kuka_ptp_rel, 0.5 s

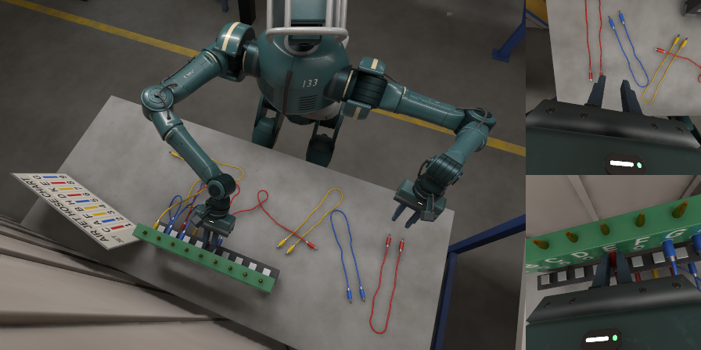R joints 101 20 -107 87 -122 64 79, 628 -63 960, 67 -1 -74, -1 -100 1, 13. L joints 143 96 -118 119 -88 95 13, 373 428 1039, 34 -5 -94, -18 -98 -1, 28. Torso joints 351. Base. Camera 742 190 1935, -36 -18 -91, -37 93 -3

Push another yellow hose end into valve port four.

R: PTP_REL {A1 0.08, A2 -0.15, A3 0.01, A4 -0.12, A5 0.28, A6 0.36, A7 -0.22}
R: GRIP(29.4)
